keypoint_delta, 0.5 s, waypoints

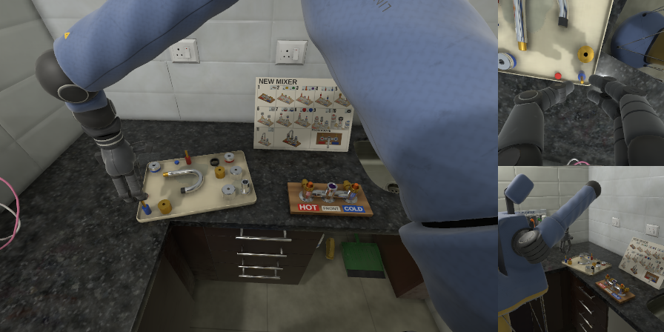R -334 499 413, 0 100 -1, 31 -1 -95, 24, tips 0 -24 177, 15 23 178, -15 22 178. Base. Head -6 44. Camera 618, 0 70 72, 100 0 0

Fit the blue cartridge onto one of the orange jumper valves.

R496514500498500501499501501t500500500i500500500m500500500 B500500500 E501500
